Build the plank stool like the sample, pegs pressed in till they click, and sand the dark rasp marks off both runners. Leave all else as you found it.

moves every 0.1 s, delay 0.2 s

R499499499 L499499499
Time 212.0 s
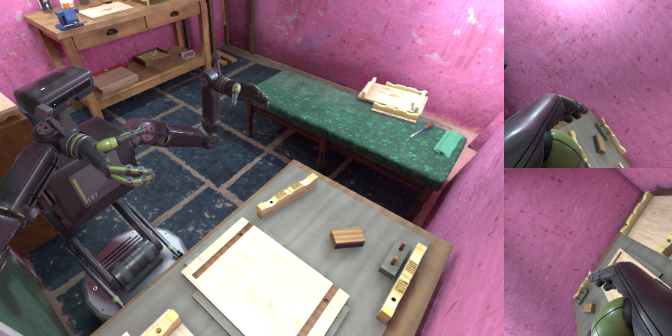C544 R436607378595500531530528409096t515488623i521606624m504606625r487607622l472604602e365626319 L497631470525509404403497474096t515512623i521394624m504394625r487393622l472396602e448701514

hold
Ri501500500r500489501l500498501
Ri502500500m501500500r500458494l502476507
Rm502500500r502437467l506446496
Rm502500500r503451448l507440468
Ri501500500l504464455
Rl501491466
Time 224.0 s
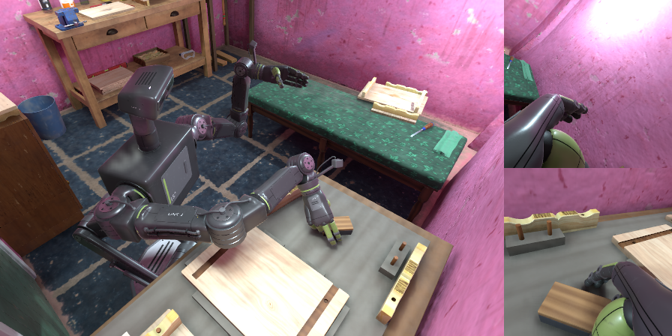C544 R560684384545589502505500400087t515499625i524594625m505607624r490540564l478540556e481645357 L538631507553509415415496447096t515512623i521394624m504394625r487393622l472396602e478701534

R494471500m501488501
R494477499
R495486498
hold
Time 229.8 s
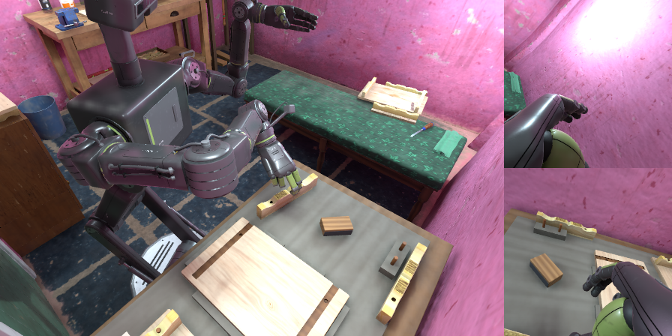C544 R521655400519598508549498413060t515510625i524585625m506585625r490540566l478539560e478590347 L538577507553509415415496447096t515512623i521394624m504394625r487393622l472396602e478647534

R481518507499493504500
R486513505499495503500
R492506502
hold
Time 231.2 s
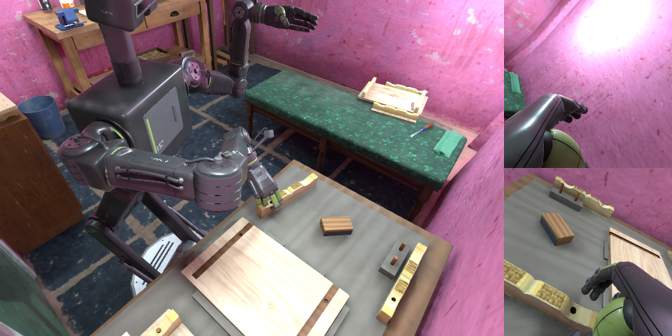C544 R510679401511599508559500420045t515515625i524576626m506576625r490540566l478539560e480604348 L538577507553509415415496447096t515512623i521394624m504394625r487393622l472396602e478647534

R499515500t500505500i500495500m500496500
R499509500t500505500i500494500m500496500
Rt500505500i500494500m500496500
Rt500505500i500494500m500496500r500500501
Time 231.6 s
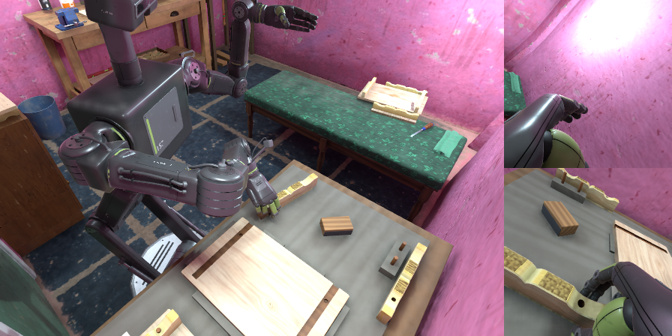C544 R510685401511599508559500419036t515520625i524571626m506571625r490540565l478539560e481607349 L538577507553509415415496447096t515512623i521394624m504394625r487393622l472396602e478647534

Rt500505500i500494500m500496500
Rt500506500i500494500m500496500
Rt500501499i500499499m500496500
Rt500500499i499500499m500496500
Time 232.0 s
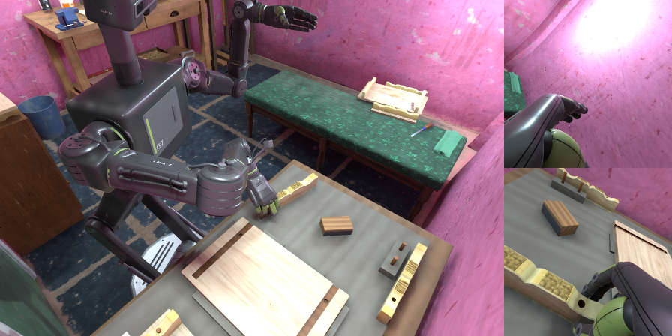C544 R510685401511599507559499420024t515525625i524564626m506566625r490540565l478539560e481607349 L538577507553509415415496447096t515512623i521394624m504394625r487393622l472396602e478647534

Rt500503499i499497499m501500500
Rt501514497i499491498m500496498r499500500l501500499
Rt502525493i498487497m499491496r500501498l501500497
Rt503531489i498484495m499488494r500500497
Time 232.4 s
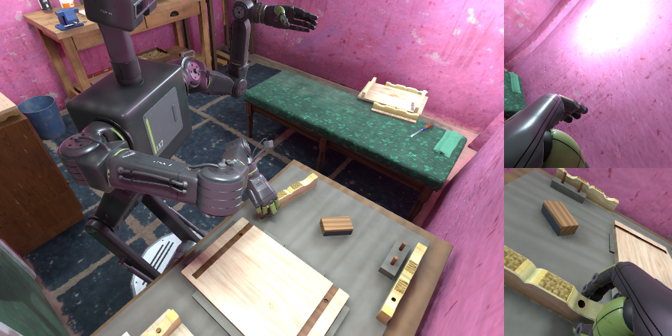C544 R510685401511599507559499420022t515526624i524563625m507563625r490540565l478539560e481607349 L538577507553509415415496447096t515512623i521394624m504394625r487393622l472396602e478647534

Rr500500497l501500497
R498500500m500489495r500500497 L498499498501501499500t500495501i500505501m500506500r500506500l500504502
R500487500499496499500l500500498 L495502490506505496500t500489501i500512501m500512500r500512500l500509505
R502473500497492498500r500501497l500500498 L492506481511509493500t500487501i500514501m500512500r500512500l500507504
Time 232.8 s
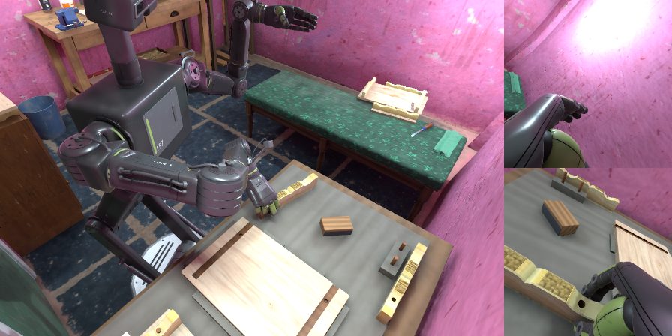C544 R510685401511599508560500420019t515528624i525561626m506562624r490541561l479539556e481607349 L538577507552509415415497447096t515511623i521396625m504395625r487395622l472397603e478647534

R503468499495488496500 L490507477513510492500t500488500i500511500m500512500r500512500l501506503
R504472498494485495500t501523493i497488496m499493497r500501497l500501498 L489507476513511492500t500496500i500501500m500501500r500506500l501506502
R505478497494483496500t502525492m499492497l500501498 L489507476514511492500t501481500i500509500m500506500r500507500l500508502
R506481497494482496500t502528490i497486495m499491496r500501498l500501498 L490508476514511491500t500496500i500504500r500504500l500504501
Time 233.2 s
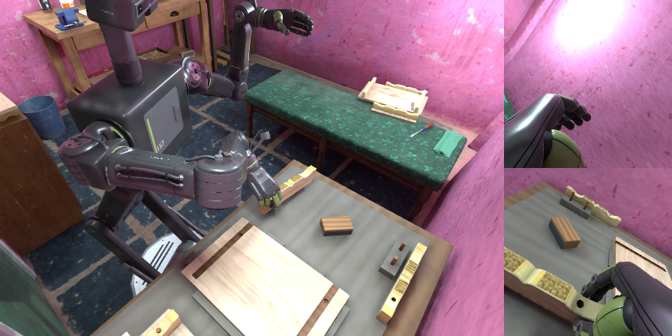C544 R512676401513599504570493429019t516527625i525561626m507562624r490542558l479539554e480600348 L535580499543517411410512458072t515496624i521411626m504409625r488409622l472405607e478650532

R506483498494482495500t502531488i497485494m500490495 L491508476514511491500l500502501
R506483498494483495500l500501499 L491507476513511492500m500502500
R505483498494483495500m500491496l500501499 L490507476513511492500
R505482498494483495500t502530489 L489507476514511492500
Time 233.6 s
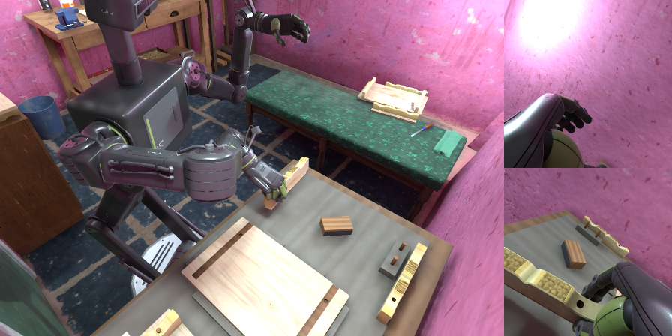C544 R515669400519598498585483451019t515527625i523561626m506561624r490544556l478541552e478592345 L531585489531531410407531478062t515491625i521415626m504414625r488414622l472411609e479652530

R505483498494483495500 L489507476514511491500
R505483497494483496500 L490507475513511491500
R505483497494483496500 L490507475513511492500
R505483497493483496500 L490507475514511492500
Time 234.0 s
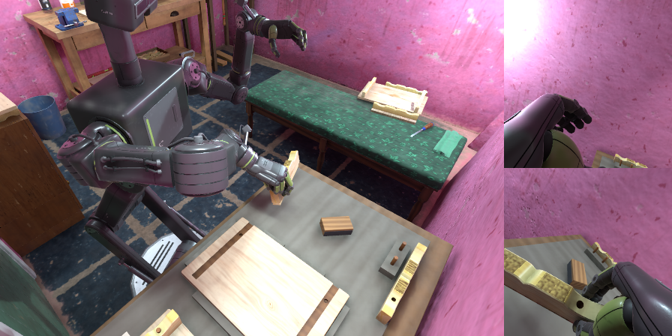C544 R519661398527596494594473479019t515527625i523561625m506561624r490544556l478542551e473583340 L526589478521547414411546504063t515492624i521415626m504414625r488414622l473412609e480652529

R505483498493483495500 L490507476514510492500
R505483498494483495500 L490507476513510492500
R505483497494482496500 L489507475513511492500
R505483496494483496500 L489507475513511491500
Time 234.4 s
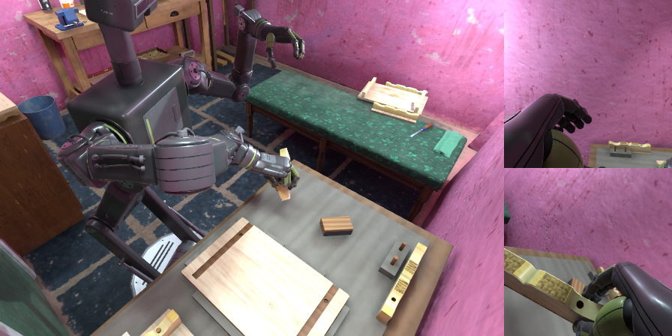C544 R522654398534593491594466507019t515527625i523561625m506561624r490544556l478542551e468577336 L522594468514561422420553527063t515492624i521415626m504414625r488414622l473412609e481649531

R505483497494483496500 L490507475513511491500
R505483497494483496500e485496484 L490507475513511492500
R505482497494483496500e486506479 L489507475514511492500
R505483497494483496500e486511476 L489508475514510492500e511482502
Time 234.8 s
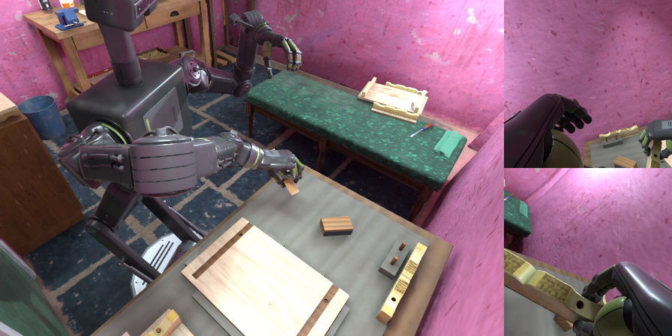C544 R525647397542591492586463535019t515527625i523561625m506561624r490544556l478542551e461572329 L518598457511574434434555551063t515492624i521415626m504414625r488414622l473412609e484643533

R505483496494483496500e487511478 L489507475513510492500e512481500
R505484496494482496500e487509481 L489507475513511492500
R506483497494482496500e488507484 L489507475513511491500
R505483497494483496500e489502489 L489508475513511491500
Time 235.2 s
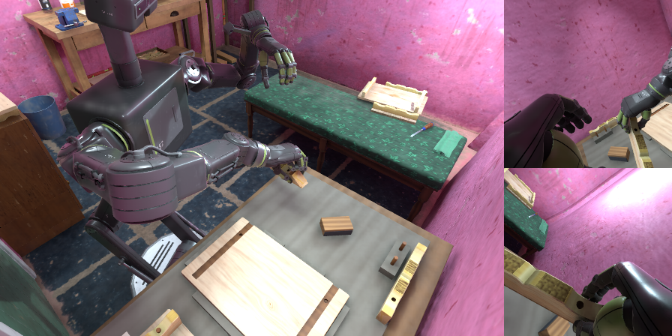C544 R528641396548588494574464556019t515527625i523561625m506561624r490544556l478542551e457576322 L514601449511584447448550569063t515492624i521415626m504414625r488414622l473412609e488636534

R505482497494483495500e489494494 L489508475513511492500
R505483496494483496500e490486500 L489508474513511492500
R505484496494483496500e491476508 L489508474513510492500
R505483497494482496500e492466518 L488508474513510492500
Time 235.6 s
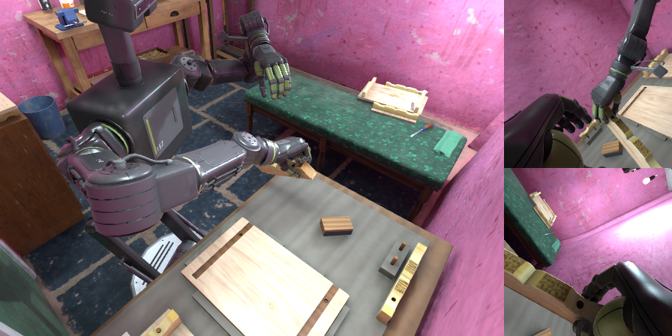C544 R531635395554584498555466577019t515527625i523561625m506561624r490544556l478542551e452576317 L510606439515591462467541585063t515492624i521415626m504414625r488414622l473412609e496628530

R505483498494482496500 L488509475513511492500
R505483498494484496500 L488509475513511492500
R502489498496491498500 L489508475513511492500
R499495499499497500500i499486495m499491497 L489508475513511491500
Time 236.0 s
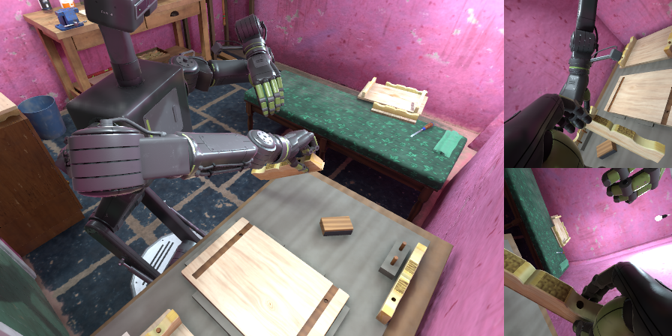C544 R535627394559580506528473592019t515527625i523561625m506561624r490544556l478542551e448560326 L505611427522595480488523596063t515492624i521414626m504414625r488414622l473412609e510620512

L488508474513511491500
R498499499500500501500 L487509474514511492500
L488509474514511492500
Rt501531488i498487495 L488509475513511492500e508482464
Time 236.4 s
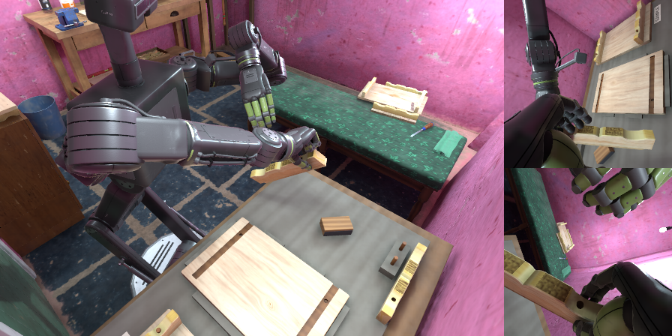C544 R535626393559580506525474593019t515527625i524561626m506561625r490544556l478542551e447558328 L501614418532595492504507600063t515492624i521414626m504414625r488414622l473412609e516616500

L489509476512510492500e504478468
L492511476512510492500e503482470
L503517479511509493500
L514522483508507495500
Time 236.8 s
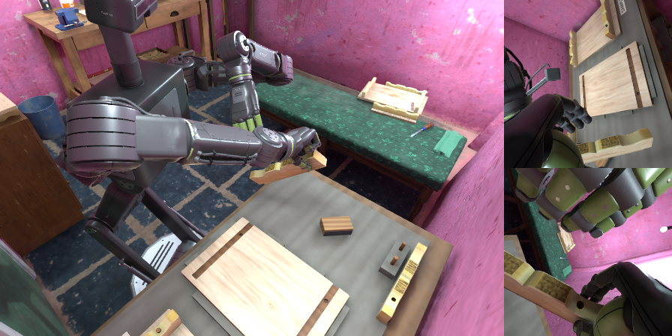C544 R535626393559581506526474593019t515527625i524561625m506561625r490544556l478542551e447557329 L497619408543590505519485597063t515492624i521414626m504414625r488414622l473412609e519607484

L521521491504504497500
L520516497501502499500
L512508501
hold
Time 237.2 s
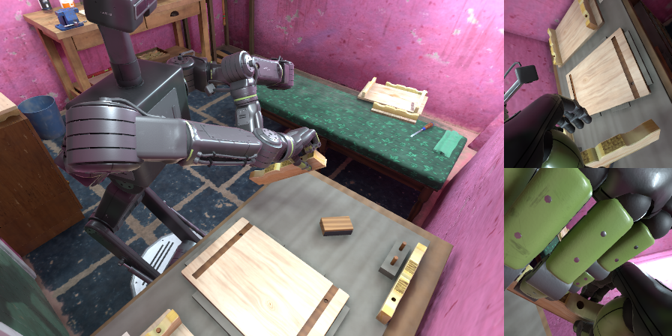C544 R535627393559581506526474593019t514527625i524561625m506561625r490544556l478542551e447557328 L504627401550586511526474593063t515492624i521414626m504414625r488414622l473412609e520608478

hold
hold
Rt503531489
hold
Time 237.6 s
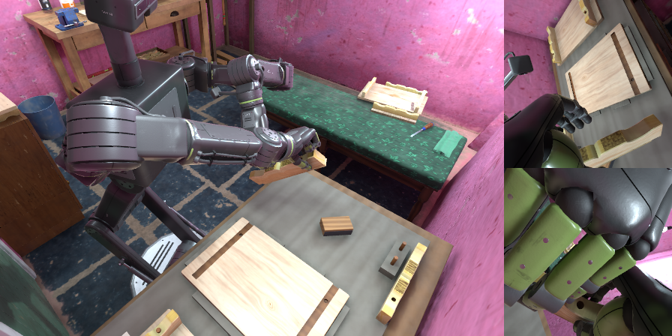C544 R534626393559581506526474593019t514527625i524561625m506561625r490544556l478542551e447557328 L506629402549586510526474593063t515492624i521414626m504414625r488414622l473412609e520610480

R499499501 L499498501
R499499502 L498498501
hold
hold
hold
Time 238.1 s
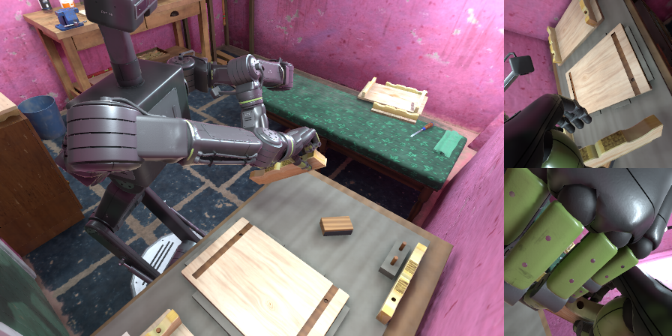C544 R535627393559581506526474593019t515527625i524561625m506561625r490544556l478542551e448557328 L506629402549586510526474593063t515492624i521414626m504414625r488414622l473412609e520610479

L504513499500499497500t500495500i500504500m500505500r500505500l500504500
L509527498500499495500
L511529500500499496500t500495500i500504500m500505500r500505500l500503499
L511522502500500497500t500496500i500505500m500505500r500505500l500503500
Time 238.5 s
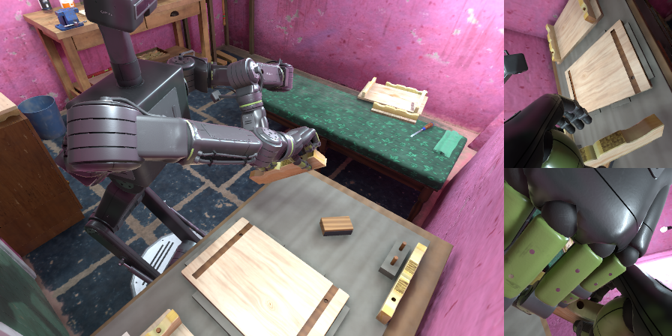C544 R535626393559581506526474593019t515527625i524561625m506561625r490544556l478542551e448557328 L507632401552585511525473593058t515490624i521417626m504417625r488417622l473415610e519611480

L510518503t500496500i500505500m500505500r500505500l500504500
L509515503t500496500i500505500m500505500r500505500l500505500
L505509502t500496500i500506500m500505500r500505500l500504500
Lt500496500i500506500m500505500r500505500l500504500
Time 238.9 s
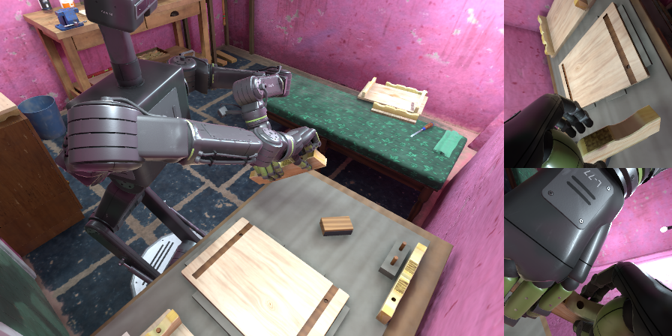C544 R535627393559581506526474593019t515527625i524561625m506561625r490544556l478542551e448557328 L512642402555583511524472593047t515484624i521423626m504423625r488423622l473420609e519618484

Lt499496500i500506500m500505500r500505500l500504500
Lt499496500i500506500m500505500r500505500l500504500
Lt500496500i500506500m500505500r500505500l500504500
Lt500495500i500506500m500505500r500505500l500504500
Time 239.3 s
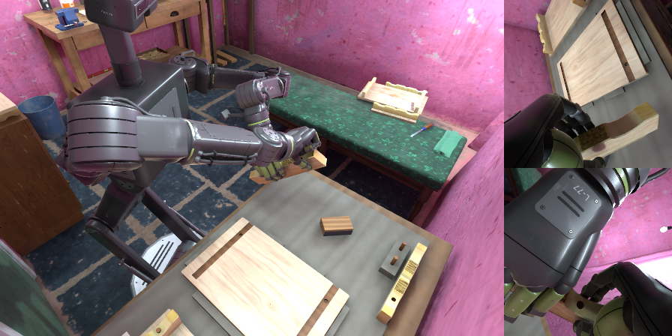C544 R535627393559581506526474593019t515527625i524561625m506561625r490544556l478542551e448557328 L513644402555583511524472593034t515479624i521431626m504430625r488430622l473426609e518620485

Lt500495500i500506500m500505500r500505500l500505500
Lt500495500i500507500m500505500r500505500l500505500
L499499500t500495500i500502500m500505500r500505500l500505500
Lt500498499i500503499m500501499r500507500l500507500
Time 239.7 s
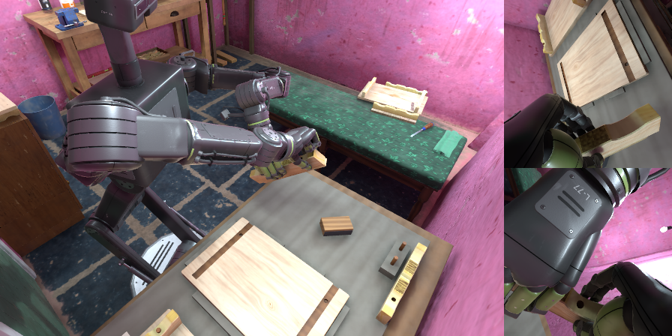C544 R535626393559581506526474593019t515527625i525561626m506562625r490544556l478542551e448557328 L513644402555583511524473593024t515475625i521437626m504436626r488436622l472431609e518620485

Lt501490498i500506498m500501499r500502499l500509500
Lt502482495i500510497m500503498r500503499
Lt502477493i499511496m500505498r500504498l500502500
Lr500503499l501503499
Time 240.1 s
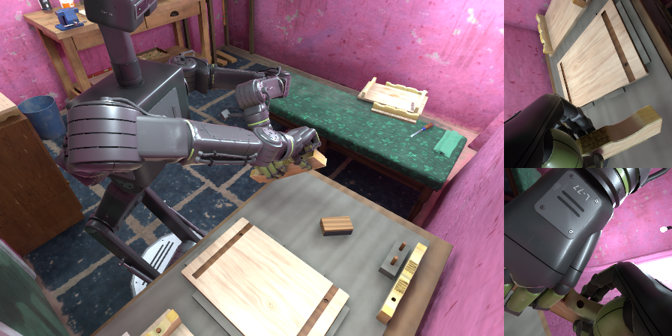C544 R535626394559581506526474593019t515527625i525561626m506562625r490544556l478542551e448557328 L513644402555583510524472593022t515475625i521439626m504438625r487438622l472439610e518620485

R499499500t502524493i498489497m500492497 Lt502478493i499512496
Rt501508498i499496499m500497499 L499499501499499500500r501504499
R499499499500500500500t500499500i500501500m500501500
R499498499t500497500i500503500m500503500 Ll501502499
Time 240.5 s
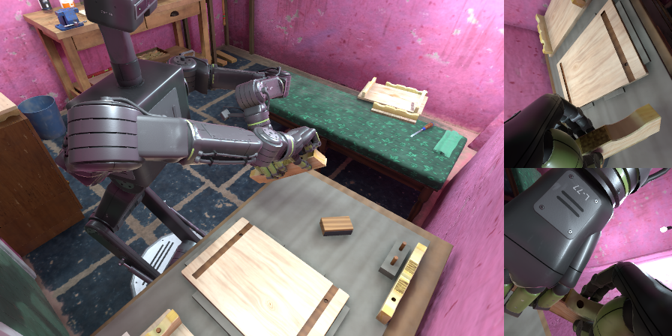C544 R535627394559581506526474593020t515527625i525562626m506562625r490544556l478542551e448557329 L513644402555583510524472593020t515473624i521439626m504438625r487438622l472439610e518620485

R499495499t500495500i500504500m500504500
R492484497t500486499i500517499m500516499r500498503l501499504
R485472493t500486499i500521498m500521499r500499503l500499503
R480470482t500491500i499514499r500498506l501498506
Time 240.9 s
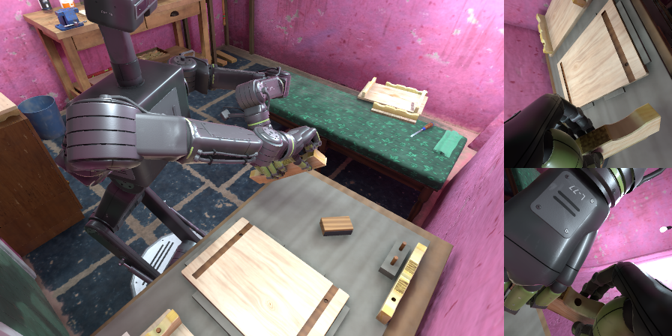C544 R534624393559581506526474593035t515520625i525570626m506571625r490543557l478541552e445555329 L513644402554583510524473593020t516473624i521439626m504438625r488439622l472439609e518620485

R479476469i499503500m500504500r500500504l500500503e465485494 Lt500479494i499513496l500500501
R482489458503504501500m500497500r500500503l500500503e469504475
R487502455506509502500t500501500m500496501r500500502l501499502e475519464
R493509463508512503500i500499500r500500502l501499502e483523467 Lt499479494i500514495l500502499
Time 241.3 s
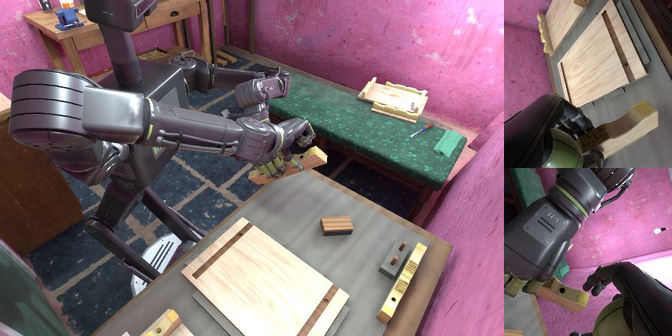C544 R527614383559580506526474593058t515511625i524583625m506585625r490542562l478540557e434548329 L513644402554583510524473593020t516473624i521438626m504438625r488439622l473439610e518620485

R497511474509514503500e489520476
R499510483510515503500r500499501l500500501e493518481
R500510486510516503500r500499501e495519482 L499498502
R501510487510516502500e496524481
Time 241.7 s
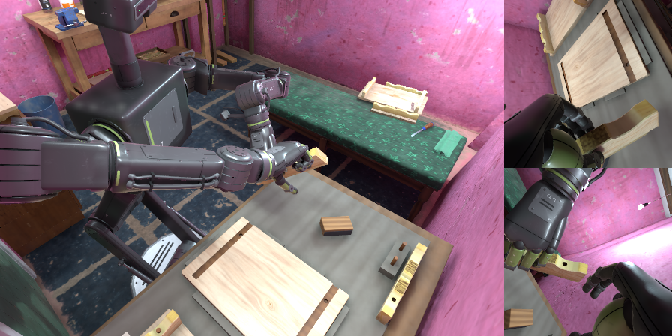C544 R524618368557582506544463582055t515512625i524582625m506582626r490542565l479539559e426557316 L513644401554583510524473593020t516473625i521439626m504438625r488439622l472440609e518620485

R501510486510516502500r500499501e496531478
R500511485510515503500e496538476
R500511485510515503500e496543476 Lt498479493m500504499
R501511485511515503500e496546479
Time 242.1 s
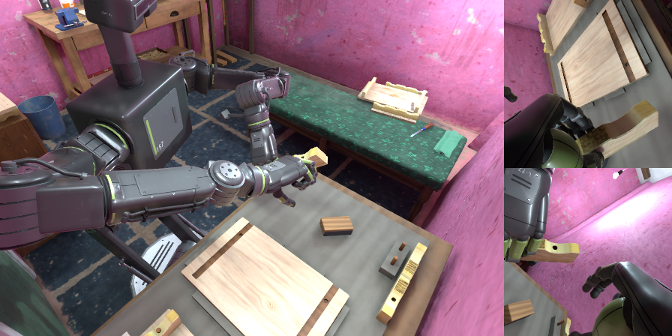C544 R525623362555583505563454563055t515512625i524582625m506582626r490540566l479539560e423567307 L513644402554583510524473593020t516473625i521439626m504438625r488439622l472440609e518620485

R501510485510516502500e496542484
R500510485510516502500e496534489
R500509486510515502500
R500510486510515503500
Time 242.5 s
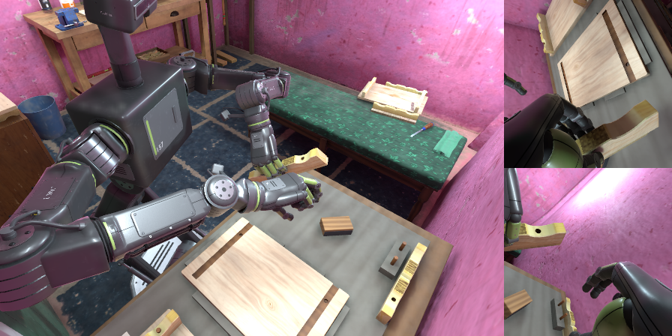C544 R525629355553585506577449539055t515512625i524582625m506582626r490540566l479539560e421585298 L513644402554583510524473593020t516473624i521439626m504439625r488439622l472440609e518620485

R501511486511515503500
R501511486511516502500
R501510486510516502500
R500510486510515503500
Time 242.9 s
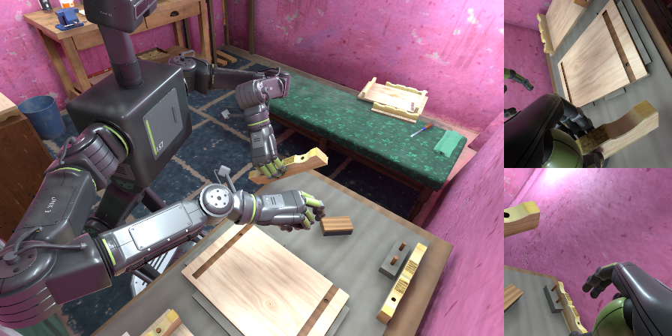C544 R525634348551586508585448512055t515512625i524582625m506582626r490540566l479539560e419594296 L513644402554583510524473593020t516473624i521439626m504439625r488439622l472440609e518620485

R500511486510515503500 Lt497479494r500504498l501500500
R501510486510515503500
R501510486510515503500
R501510486510516503500
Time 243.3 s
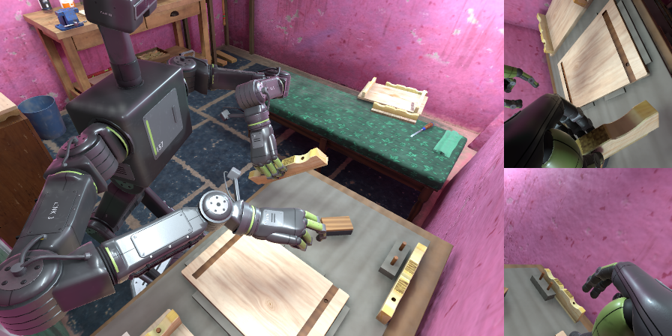C544 R526639342550586509586452484055t515512625i524582625m506582626r490540566l479539560e419599295 L513644402554583510524473593020t515474625i521439626m504439625r487439622l473440609e518620485

R500511486510516503500
R500510486510515502500
R500510486510515502500
R501510486510515503500e506501501
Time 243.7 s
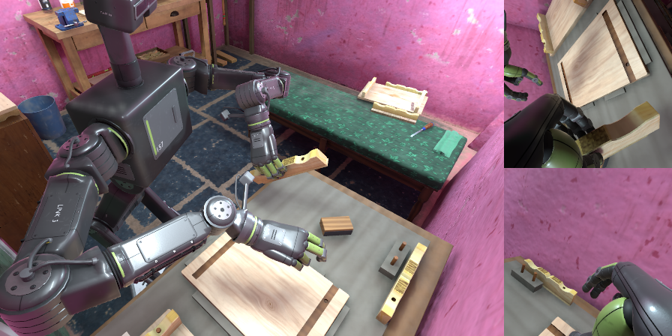C544 R526644334549587512580461455055t515512625i524582625m506582626r490540566l479539560e421603295 L513644402554583510524473593020t515474625i521439626m504439625r487439622l473439609e518620485

R501510486510515503500e506499501
R500510487510515503500
R500510488509514503500
R500505493505509501500
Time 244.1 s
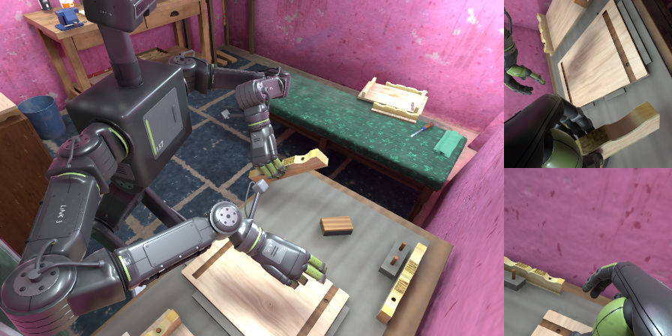C544 R527649329548587514570471435055t515512625i524582625m506582626r490540566l479539560e422603296 L513644402554583510524473593020t515474625i521439626m504439625r487439622l473439609e518620485

hold
R499498501500500500500
hold
hold
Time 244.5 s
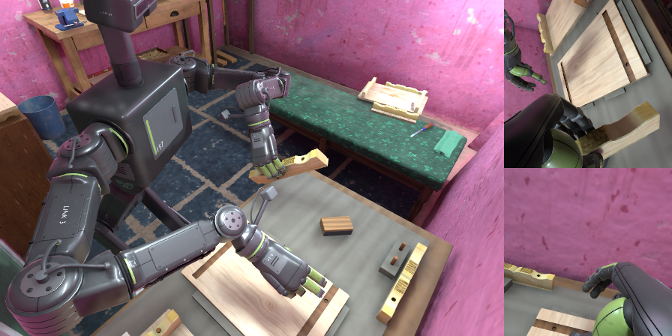C544 R527651326548586514563477426055t515512625i524582625m506582626r490540566l479539560e424604296 L513644402554583510524473593020t515474625i521439626m504439625r487439622l473439609e518620485

hold
hold
R499498502 Lt499478493i499512496l499500500
R499498503
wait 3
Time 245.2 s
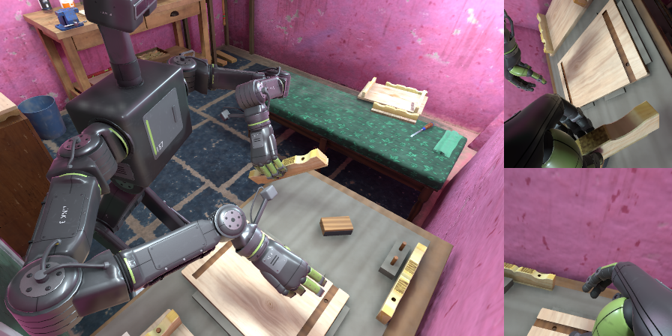C544 R527651326548586515564477426055t515512625i524582625m506582626r490540566l479539560e424604296 L513644402554583510524473593020t515474625i520439626m504439625r487439622l472439609e518620485

L500504502497494504500
L501509502494487508500
L501512503493484509500
L501512503493484509500
L501512502493485509500
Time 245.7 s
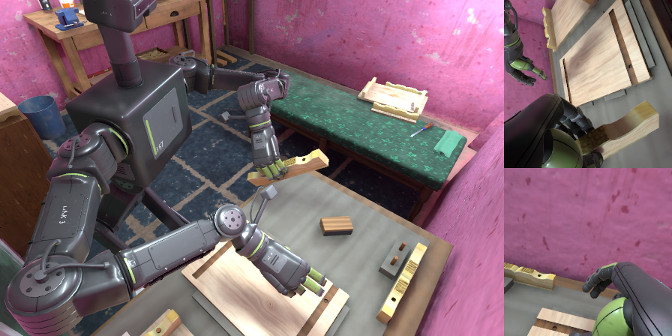C544 R527651326548586515564477426055t515512625i524582625m506582626r490540566l479539560e424604296 L513647402546588512514480597020t515474625i520439626m504438625r487439622l472439609e517624487

L501512502493485509500
L501512503493485509500t498478493l501501500
L501512503493485509500
L502512503493484508500
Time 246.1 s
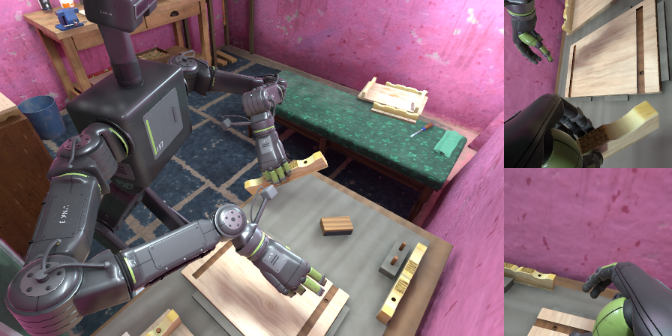C544 R527651326548586515564477426055t515512625i524582625m506582626r490540566l479539560e424604296 L513652402532594512496489599020t515474625i520439626m504438625r487439622l472439609e516629490

L502513503493484508500
L501513503493485509500
L501512503493485509500
L501512504493484509500
